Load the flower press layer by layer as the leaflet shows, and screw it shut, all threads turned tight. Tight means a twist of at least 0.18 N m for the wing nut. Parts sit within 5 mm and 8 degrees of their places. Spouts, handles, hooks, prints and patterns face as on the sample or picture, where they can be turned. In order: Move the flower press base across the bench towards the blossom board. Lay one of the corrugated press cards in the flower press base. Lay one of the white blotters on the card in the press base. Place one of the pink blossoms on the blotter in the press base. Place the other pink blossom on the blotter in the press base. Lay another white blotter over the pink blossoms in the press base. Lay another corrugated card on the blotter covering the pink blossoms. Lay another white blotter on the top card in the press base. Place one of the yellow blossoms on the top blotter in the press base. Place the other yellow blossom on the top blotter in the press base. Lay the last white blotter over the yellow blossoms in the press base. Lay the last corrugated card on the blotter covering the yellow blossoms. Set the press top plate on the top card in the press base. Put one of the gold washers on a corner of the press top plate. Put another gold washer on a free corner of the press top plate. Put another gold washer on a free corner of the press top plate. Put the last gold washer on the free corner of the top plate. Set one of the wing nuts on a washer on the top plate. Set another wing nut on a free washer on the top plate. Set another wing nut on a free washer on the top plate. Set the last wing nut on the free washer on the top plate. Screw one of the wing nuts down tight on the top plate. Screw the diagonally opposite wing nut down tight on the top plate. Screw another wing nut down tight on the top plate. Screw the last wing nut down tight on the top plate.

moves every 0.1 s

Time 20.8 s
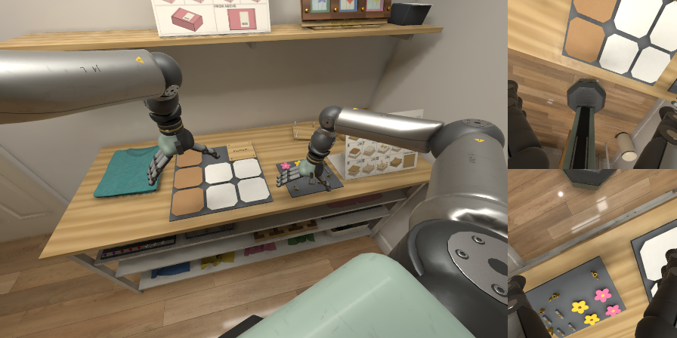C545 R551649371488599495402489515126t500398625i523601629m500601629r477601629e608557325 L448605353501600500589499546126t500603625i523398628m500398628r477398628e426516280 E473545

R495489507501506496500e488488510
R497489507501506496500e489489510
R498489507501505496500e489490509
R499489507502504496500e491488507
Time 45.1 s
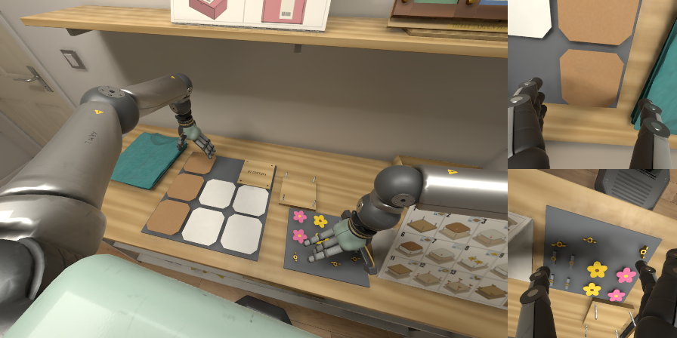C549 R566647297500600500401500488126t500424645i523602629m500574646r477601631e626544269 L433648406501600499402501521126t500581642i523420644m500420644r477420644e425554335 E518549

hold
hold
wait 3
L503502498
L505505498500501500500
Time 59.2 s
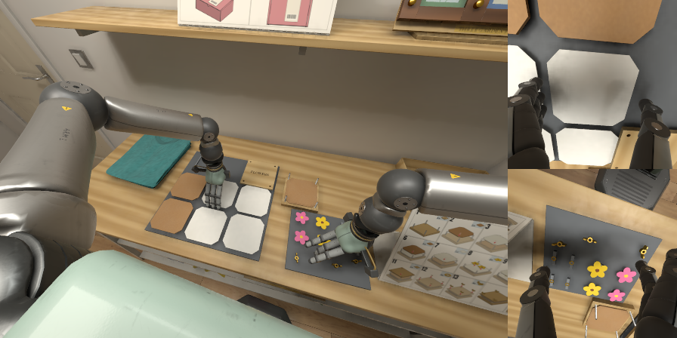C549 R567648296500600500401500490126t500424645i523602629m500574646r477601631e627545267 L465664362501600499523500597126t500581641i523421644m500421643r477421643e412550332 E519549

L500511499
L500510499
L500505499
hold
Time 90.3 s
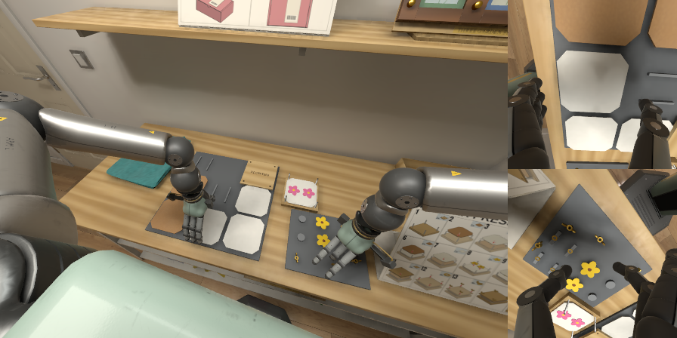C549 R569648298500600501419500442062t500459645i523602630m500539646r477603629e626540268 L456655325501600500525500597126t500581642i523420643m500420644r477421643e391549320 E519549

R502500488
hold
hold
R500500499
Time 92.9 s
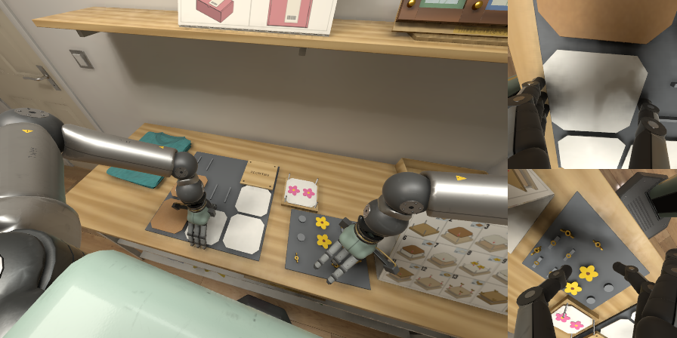C549 R570649295500600500419500442062t500459645i523602630m500539646r477603629e627541266 L456668325502600500523500597126t500580643i523424645m500423645r477424646e392557321 E519549

Lr500499500
Lr500499500
Lr500499500
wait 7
Lt500499501i500502501m500502501r500503501
Lt500498502i500504502m500504502r500504502
hold
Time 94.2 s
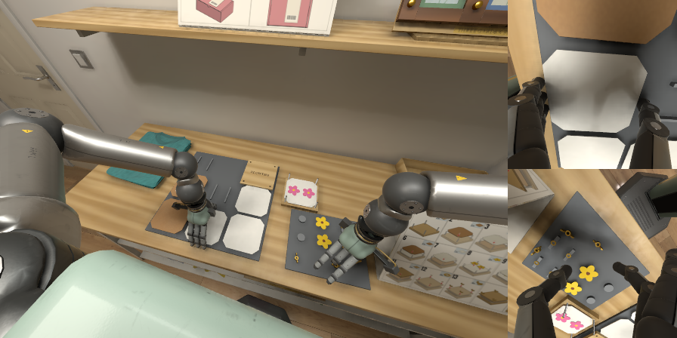C549 R570649295500600500419500442062t500459645i523602630m500539646r477603629e627541266 L456668325502600500523500597126t500578643i523423646m500424646r477424646e392557320 E519549

L500496499t500496502i500504501m500504501r500504501
L500488500i500503501r500503501
L500479500i500502501m500502501r500502501
L501471499t500497502i500502501m500502501r500502501
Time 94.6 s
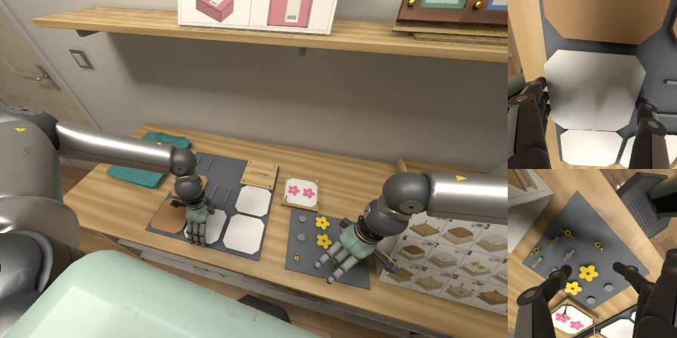C549 R570649295500600500419500442062t500459645i523602630m500539646r477603629e627541266 L456665325502600499523500597126t500576644i523426647m500427646r477426647e391555319 E519549

L508470501t500497501
L521474506
L535482512500500501500
L546492516
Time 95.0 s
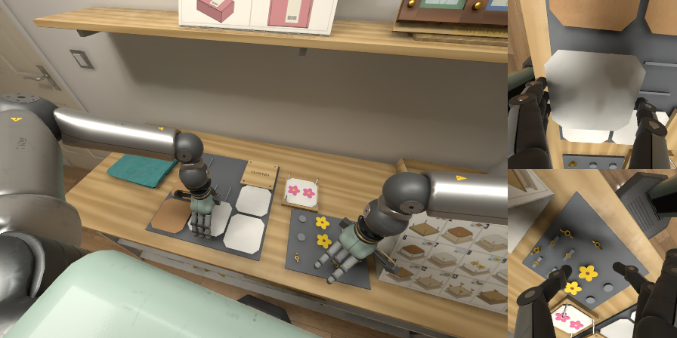C549 R570649295500600500419500442062t500459645i523602630m500539646r477603629e627541267 L465653328501600500523500597126t500576644i523427647m500427647r477427647e398551325 E519549

L550498517e553495529
L551499517
L550499517
L551499517
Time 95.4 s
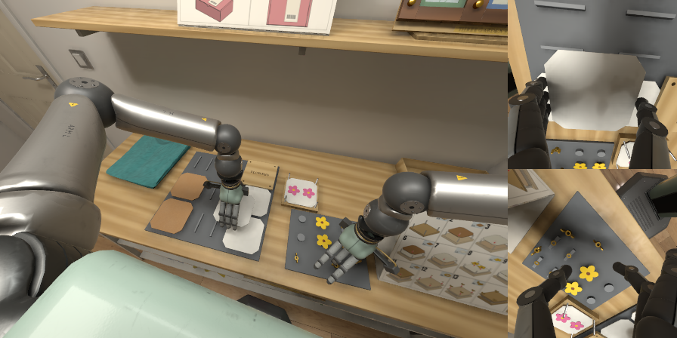C549 R569648294500600500419500442062t500459645i523602630m500539646r477603629e627540266 L484652335501600499523501597126t500576644i523427647m500427647r477427647e420549335 E519549

L550499517
L551499517
L550499517
L550499517501500500500
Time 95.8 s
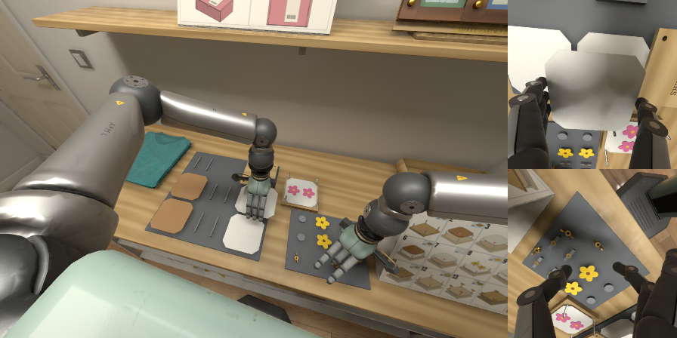C549 R569648294500600500419500442062t500459645i523602630m500539646r477603629e627540266 L506653343501600499523501597126t500576644i523427647m500427647r477427647e442551339 E519549

L550499518e553499499
L550499517
L551498518
L550499517
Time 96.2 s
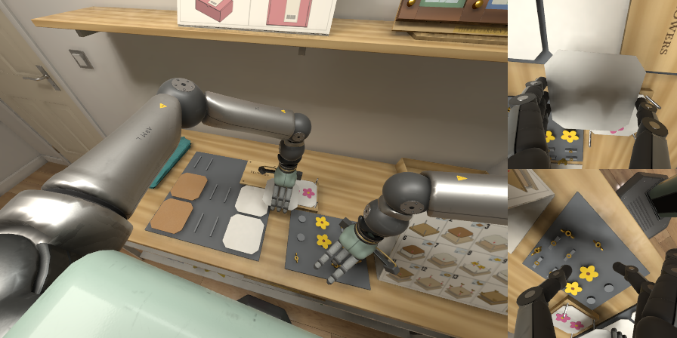C549 R569648294500600500419500442062t500459645i523602630m500539646r477603629e627540266 L529653351500600499523501597126t500576644i523427647m500427647r477427647e466551337 E519549

L548500517
L546503516
L538504514
L526503510
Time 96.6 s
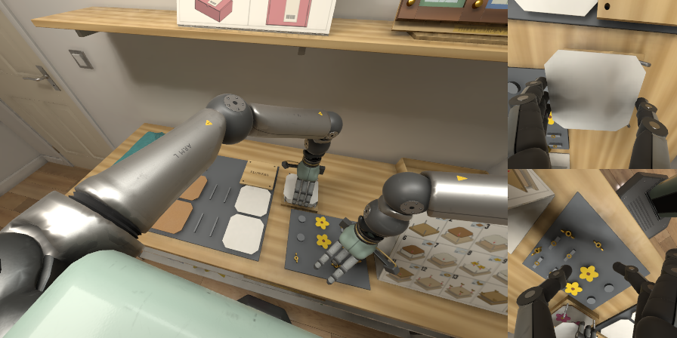C549 R569649294500600500419500442062t500459645i523602630m500539646r477603629e626540266 L551654359500600499524501597126t500576644i523427647m500427647r477427647e489555327 E519549

L515502506
hold
hold
hold
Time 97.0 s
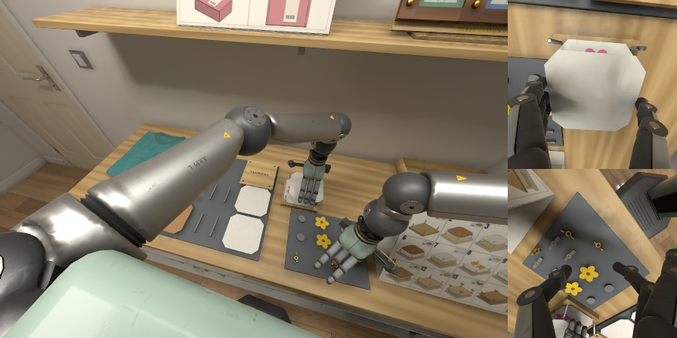C549 R569649294500600500419500442062t500459645i523602630m500539646r477603629e626540266 L555655361500600500524500597126t500576644i523427647m500427647r477427647e496557323 E519549

L498499499
hold
hold
L496499499
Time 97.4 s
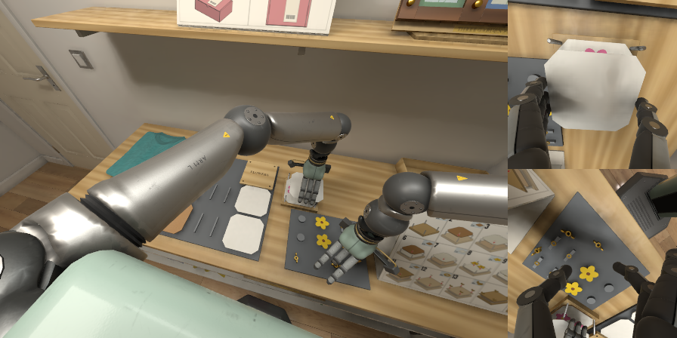C549 R569649294500600500419500442062t500459645i523602630m500539646r477603629e626540266 L556655361500600500524500597126t500576644i523427647m500427647r477427647e496557323 E519549

hold
L497499499
hold
hold
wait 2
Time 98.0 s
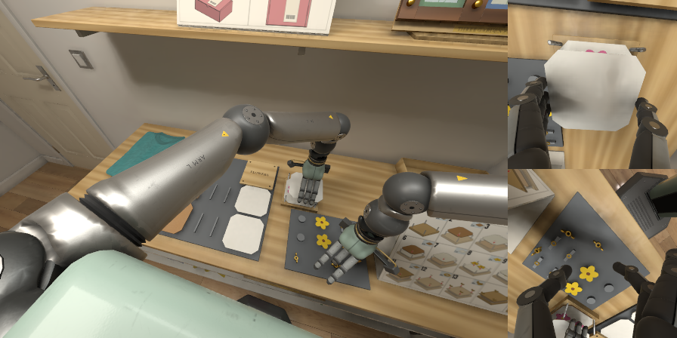C549 R569649294500600500419500442062t500459645i523602630m500539646r477603629e626540266 L555655361500600500524500597126t500576644i523427647m500427647r477427647e495557324 E519549

hold
L493500500
L488503501500500499500
L490508500
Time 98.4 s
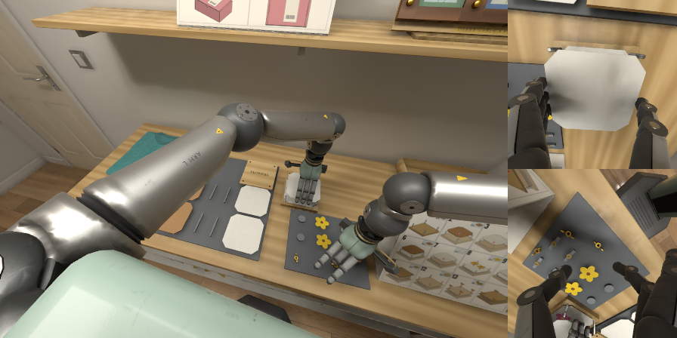C549 R569649294500600500419500442062t500459645i523602630m500539646r477603629e626540266 L552656361501600500523500597126t500576644i523427647m500427647r477427647e492557326 E519549

L494512500
L498514499
L499514498
L499513498
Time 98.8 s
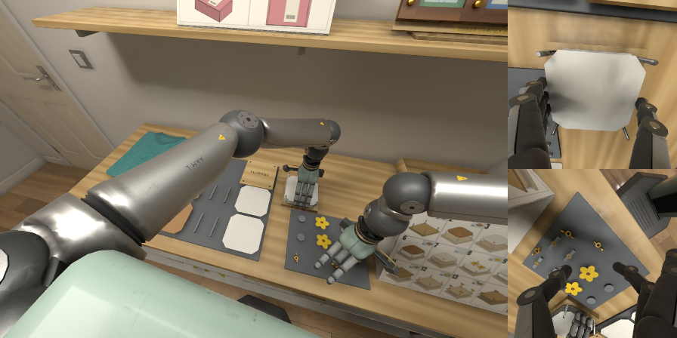C549 R569649294500600500419500442062t500459645i523602630m500539646r477603629e626540266 L552663361501600500523500597126t500576644i523427647m500427647r477427647e492561325 E519549

L498511499
L498506499
hold
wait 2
Lt500498501i500501500m500501500r500501500
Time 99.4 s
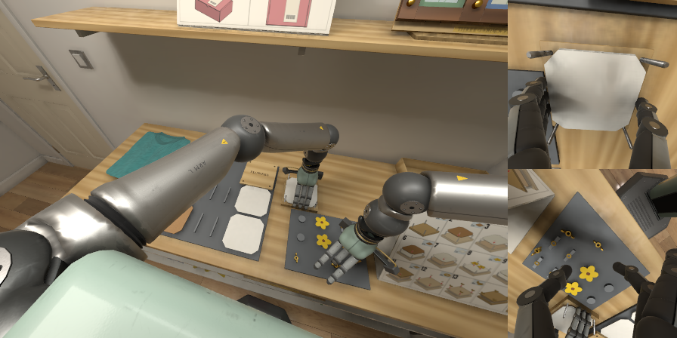C549 R569649294500600500419500442062t500459645i523602630m500539646r477603629e626540266 L552665361501600500524500597126t500576644i523427647m500427647r477427647e494563324 E519549

L498499499t500499500i500500501m500500501r500500501
Lt500501500i500499500m500499500r500499500
Li500499499m500499499r500499499
Lt500502500i500499499m500499499r500499499
L498498498t500501500i500498499m500498499r500498499
L498491498t500504497i500495497m500495497r500495497
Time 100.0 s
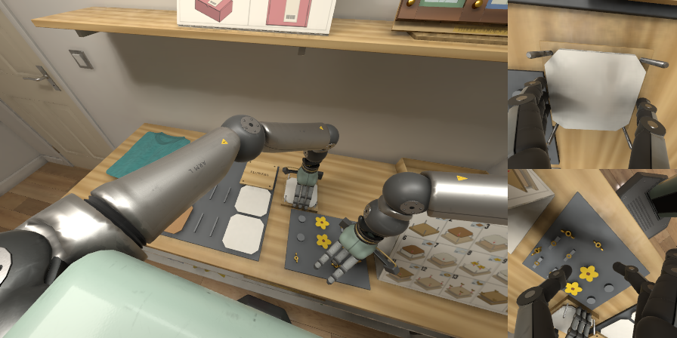C549 R569649294500600500419500442062t500459645i523602630m500539646r477603629e626540266 L552665361501600500524500597126t500578644i523425646m500425646r477425646e493563324 E519549

L498483499
L498475500t500503498
L495472499500499500500t500501499
L480476500500493500500
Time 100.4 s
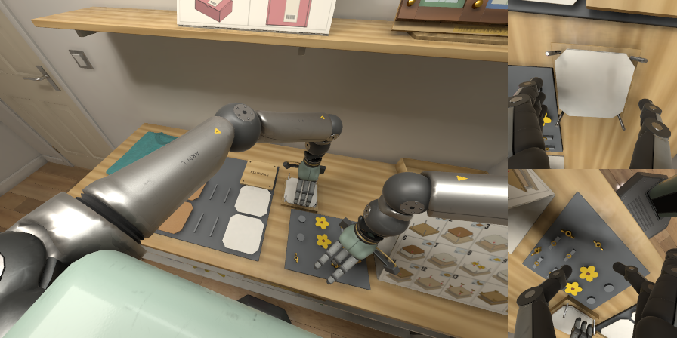C549 R569649294500600500419500442062t500459645i523602630m500539646r477603629e626540266 L552656361501600500523500597126t500581642i523421644m500421644r477421644e490557327 E519549

L463485502500487500500
L447492504500482500500e447488523
L437498505500478500500e441487520
L434500504499477500500
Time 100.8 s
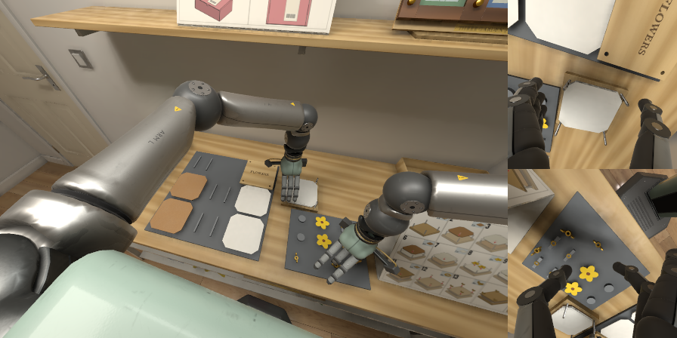C549 R569648294500600500419500442062t500459645i523602630m500539646r477603629e627540266 L531651363501600501497499600126t500581642i523421643m500421643r477421643e467551336 E519549

L434501504499477500500
L435501504499477500500
L434501504500476500500
L435501504500477500500
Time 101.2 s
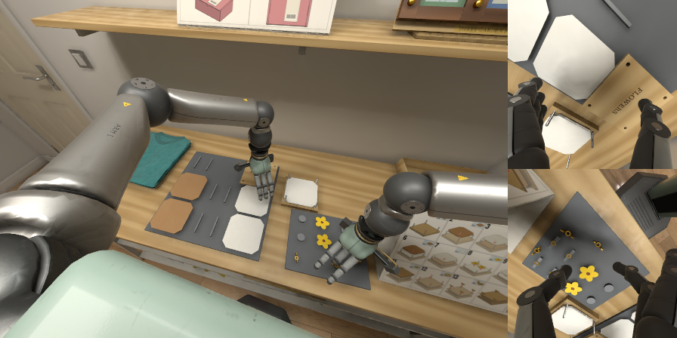C549 R569648294500600500419500442062t500459645i523602630m500539646r477603629e627540266 L506652365501600500466500594126t500581642i523421643m500421643r477421643e439552339 E519549

L434501504499477500500e446500491
L434500505499476500500
L437500504500477500500
L436500504500477500500
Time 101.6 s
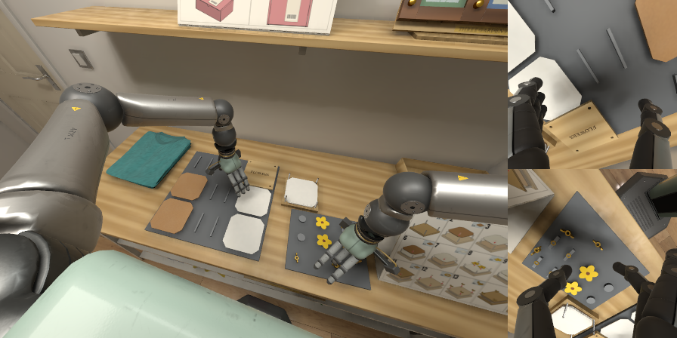C549 R569648294500600500419500442062t500459645i523602630m500539646r477603629e627540266 L474653368502600500432501573126t500581642i523421643m500421643r477421643e415552333 E519549

L435500504499477500500
L435501504499477500500
L438501504500477500500e465499479
L443501504500479501500
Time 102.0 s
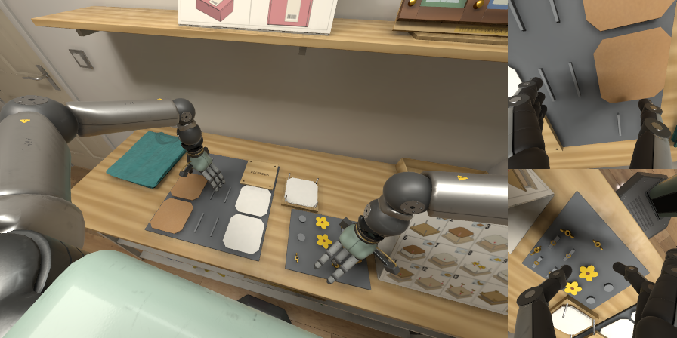C549 R570648294500600500419500442062t500459645i523602630m500539646r477603629e627540266 L446653370502600500411502545126t500581642i523421643m500421643r477421643e396553323 E519549

L452501503500483501500
L466502502500487500500
L478501501500491500500
L490500500
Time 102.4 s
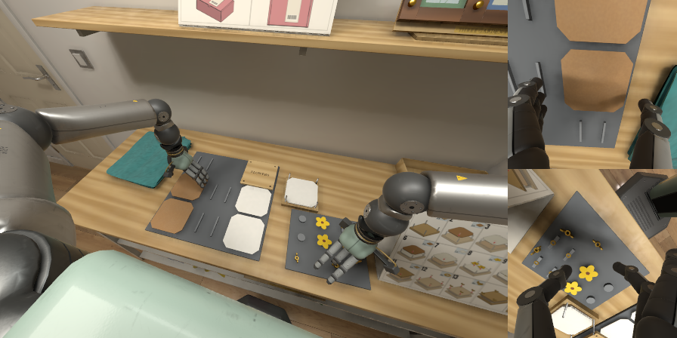C549 R570648295500600500419500442062t500459645i523602630m500539646r477603629e627541266 L430655372502600500403502525126t500581642i523421643m500421643r477421643e388554317 E519549

hold
L501499498
hold
hold
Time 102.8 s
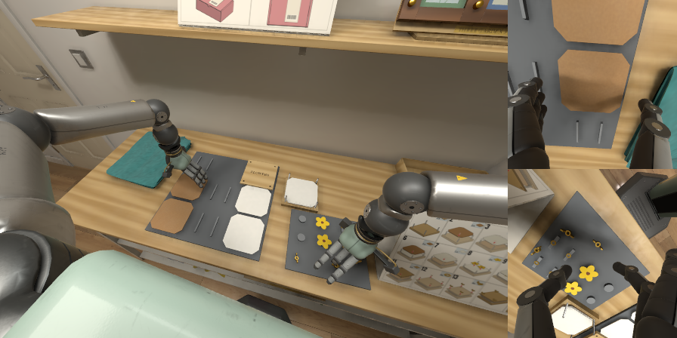C549 R570649294500600500419500442062t500459645i523602630m500539646r477603629e627541266 L429655371502600500403502525126t500581642i523421643m500421643r477421643e388554317 E519549

hold
L502499499
hold
L502498499
hold
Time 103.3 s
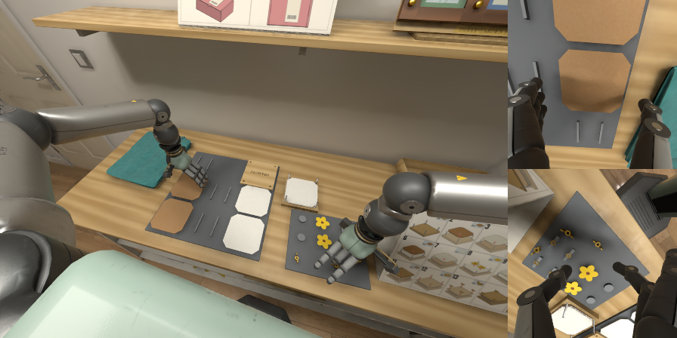C549 R570648294500600500419500442062t500459645i523602630m500539646r477603629e627541266 L429655372502600500403502525126t500581642i523421643m500421643r477421643e388554317 E519549

hold
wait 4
L500505499
L500512499500499500500
L500518498
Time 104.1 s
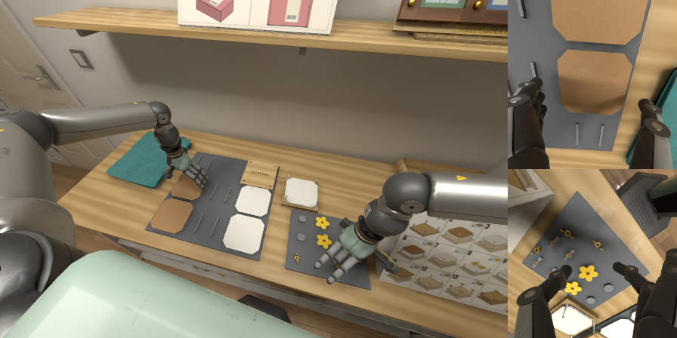C549 R570648295500600500419500442062t500459645i523602630m500539646r477603629e627541266 L429657372502600500403502524126t500581642i523421643m500421643r477421643e389555317 E519549

L501519499501499500500
L501516499
L501513498
L501510498
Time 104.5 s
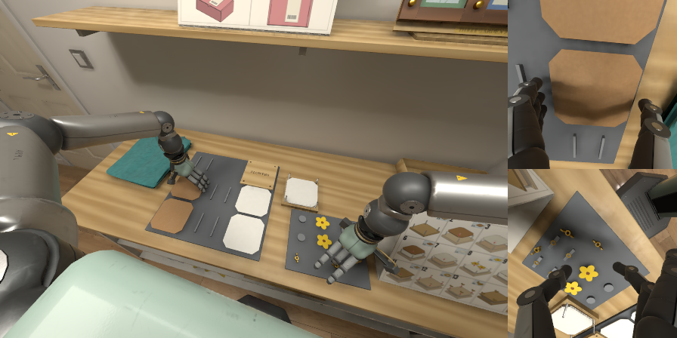C549 R570648294500600500419500442062t500459645i523602630m500539646r477603629e627541266 L429664371502600500403501523126t500581642i523421643m500421643r477421643e390558318 E519549

L500509499
L500505499
hold
hold
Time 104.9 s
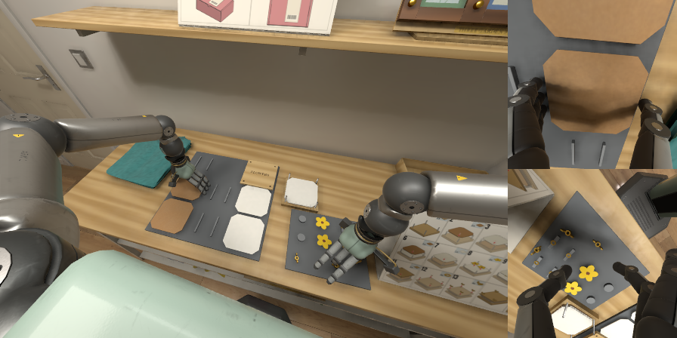C549 R570648294500600500419500442062t500459645i523602630m500539646r477603629e627541266 L429668371502600501403502523126t500581642i523421643m500421643r477421643e391559319 E519549

hold
Lt500496503i500503502m500502502r500502502
Lt500495503i500504502m500504502r500504502
Lt500494503i500505503m500505503r500505503
Lt500495502i500505502m500506502r500506502
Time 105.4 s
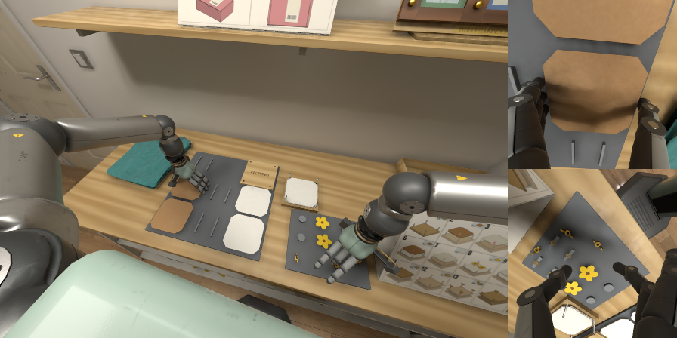C549 R570648294500600500419500442062t500459645i523602630m500539646r477603629e627541266 L429668371502600501403501523126t500578643i523423645m500423645r477423645e391559319 E519549

Li500504501m500505501r500505501
L501499499t500502499i500504500m500504500r500504500
Lt500501500i500501501m500501501r500501501
Lt500496502i500501501m500502501r500502501
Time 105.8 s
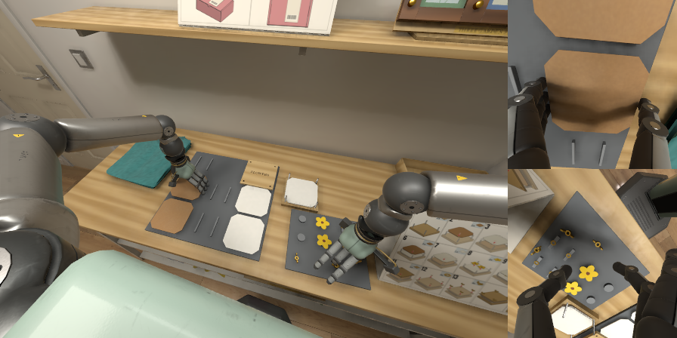C549 R570648295500600500419500442062t500459645i523602630m500539646r477603629e627541266 L429668371502600501403501523126t500579643i523428646m500428646r477428646e391559319 E519549

L500495499t500494503
L500487499t500493503i500502500r500504501
L501478499m500503501
L501471499i500503501e498486500
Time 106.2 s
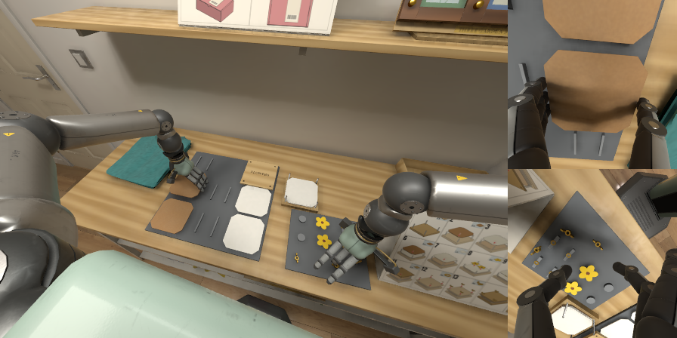C549 R570648294500600500419500442062t500459645i523602630m500539646r477603629e627541266 L429663371502600501403502523126t500577644i523428646m500428646r477428647e389557318 E519549

L510471498e502487503
L526474497
L543482496500500501500
L557491497
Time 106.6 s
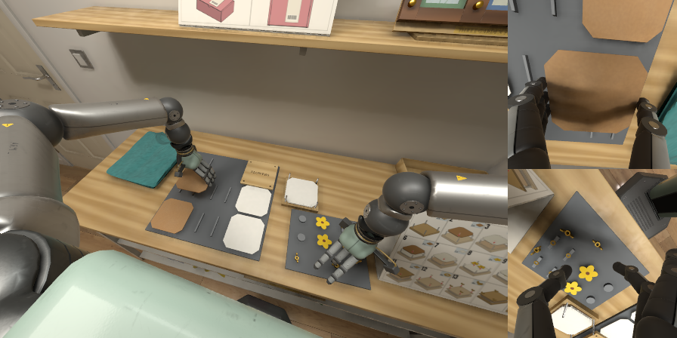C549 R570648295500600500419500442062t500459645i523602630m500539646r477603629e627541266 L443652371501600501403501523126t500577644i523428647m500428647r477428646e393553321 E519549

L564498496
L565500495e543502526
L566499495e549494526
L566498495e553492523
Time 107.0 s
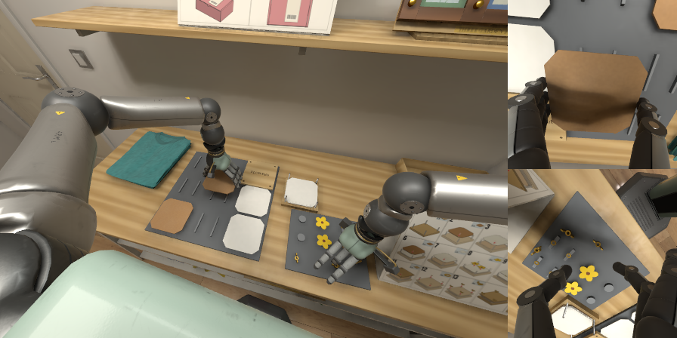C549 R570649294500600500419500442062t500459645i523602630m500539646r477603629e627541266 L472653369501600500403501523126t500577644i523428647m500428647r477428646e411553331 E519549

L566498495e554497521
L563500496e554504516
L565499496e558503512
L564499495e561495508
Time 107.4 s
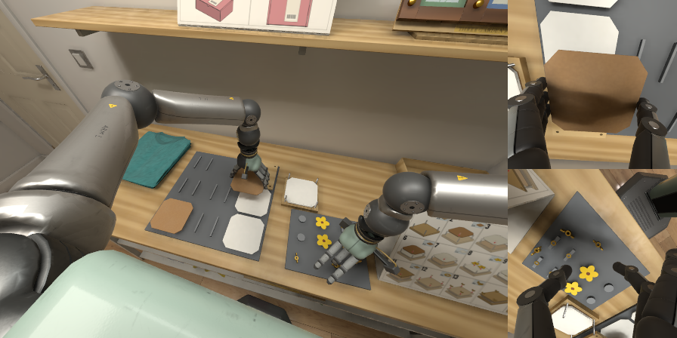C549 R569648294500600500419500442062t500459645i523602630m500539646r477603629e627540266 L500652367501600500403501523126t500577644i523428647m500428647r477428646e435552338 E519549

L565499495e564496503
L564498496e564502498
L563499496
L565499495500499499500
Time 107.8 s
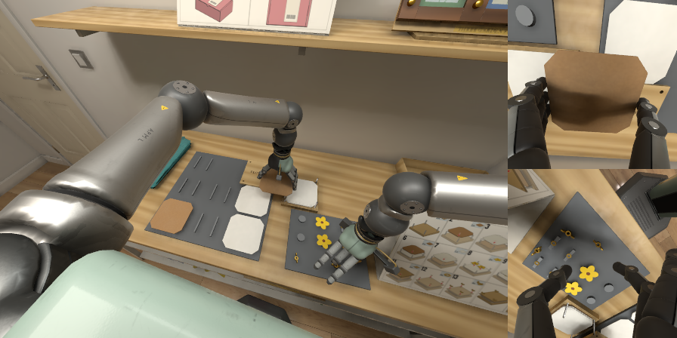C549 R569648294500600500419500442062t500459645i523602630m500539646r477603629e627540266 L529652366501600500403501523126t500577644i523428647m500428647r477428646e463552338 E519549

L559501495
L552502496
L542503496
L527504498
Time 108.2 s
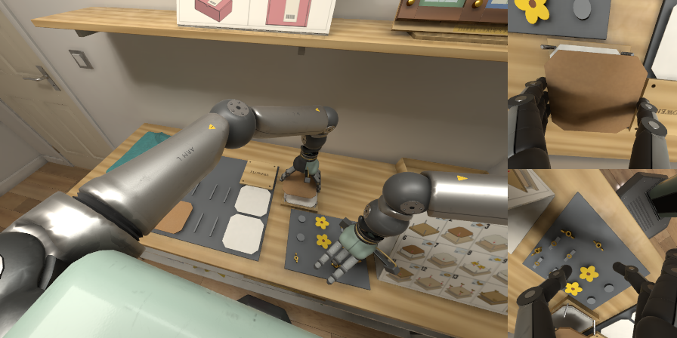C549 R569648294500600500419500442062t500459645i523602630m500539646r477603629e626540266 L549654365501600499403501523126t500577644i523428647m500428647r477428646e488557328 E519549

L514502499
hold
L498499500
hold
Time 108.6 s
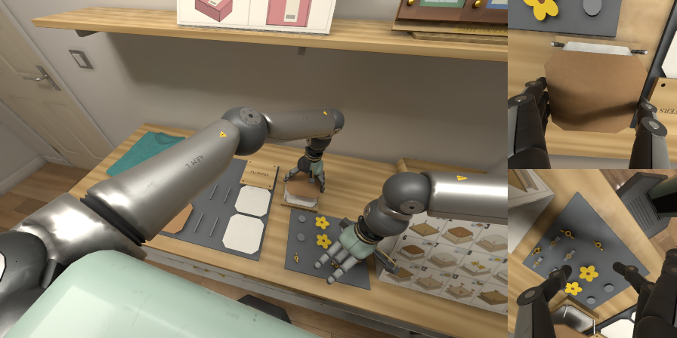C549 R569648294500600500419500442062t500459645i523602630m500539646r477603629e626540266 L553655365502600500403502523126t500577644i523428647m500428647r477428646e494559324 E519549

hold
hold
hold
hold
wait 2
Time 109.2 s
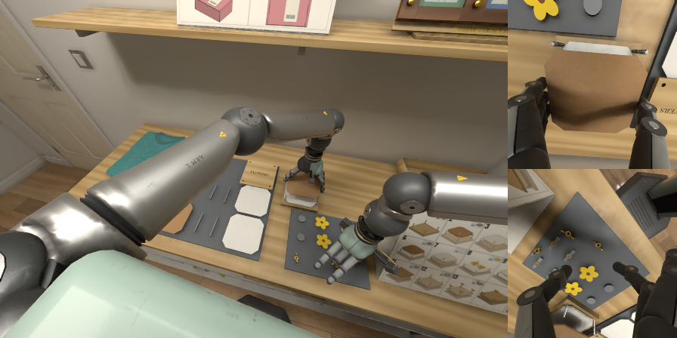C549 R569648294500600500419500442062t500459645i523602630m500539646r477603629e626540266 L553655365502600500403502523126t500577644i523428647m500428647r477428646e494559324 E519549

hold
L496499498
hold
hold
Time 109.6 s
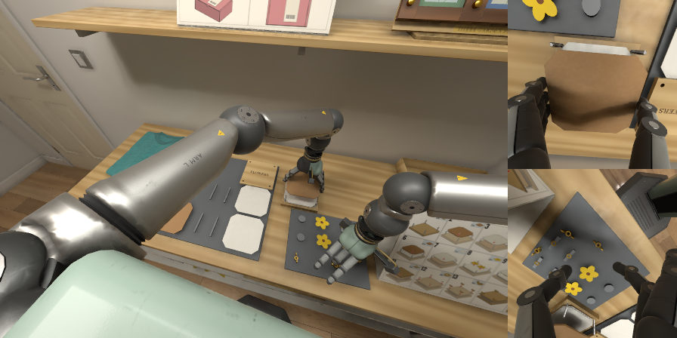C549 R569648294500600500419500442062t500459645i523602630m500539646r477603629e626540266 L553655365502600500403502523126t500577644i523428647m500428647r477428646e493558325 E519549

hold
L496501494
L494504490500500501500
L494508492
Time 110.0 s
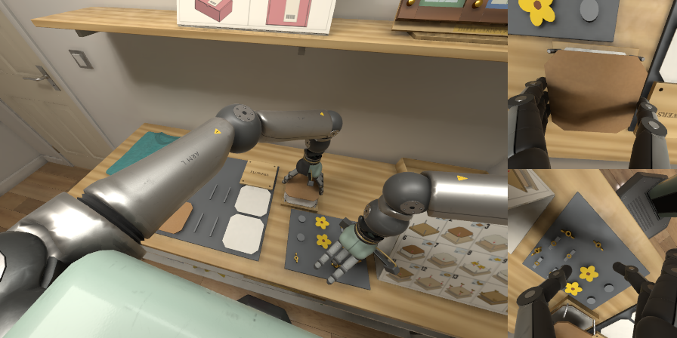C549 R569648294500600500419500442062t500459645i523602630m500539646r477603629e626540266 L552656363501600500403501523126t500577644i523428647m500428647r477428646e491558326 E519549

L497511496
L498514498
L498514499
L498513498
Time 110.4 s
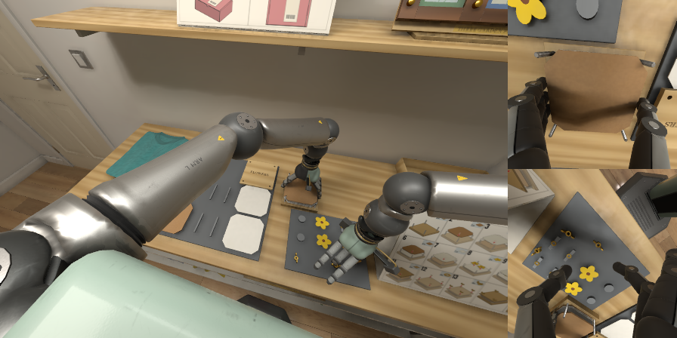C549 R569648294500600500419500442062t500459645i523602630m500539646r477603629e626540266 L551663362501600500403501522126t500577644i523428647m500428647r477428646e492562325 E519549

L499510499
L499506498
hold
L497500499500500500500
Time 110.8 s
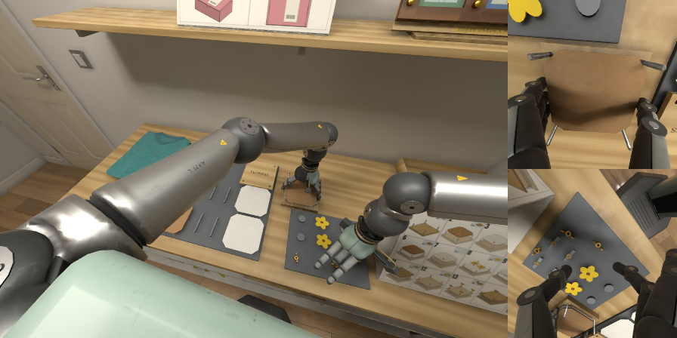C549 R569648294500600500419500442062t500459645i523602630m500539646r477603629e626540266 L552665362501600500403501523126t500577644i523428647m500428646r477428646e493565324 E519549

hold
Lt500496502i500502500m500503501
L498499499t500499500i500501500m500501500r500501500
Lt500501500i500499500m500499500r500499500
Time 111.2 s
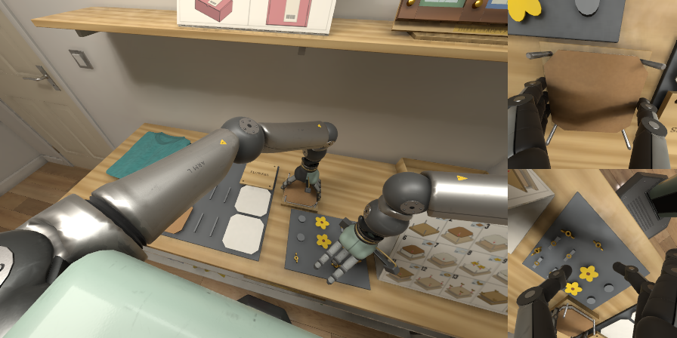C549 R569648294500600500419500442062t500459645i523602630m500539646r477603629e626540266 L552665362501600500403501523126t500578644i523427646m500428646r477428646e493565324 E519549

hold
Lt500500499i500499500m500499500r500499500
Lt500501499i500499500m500499500r500499500
L498498498t500503498i500497499m500497499r500497499
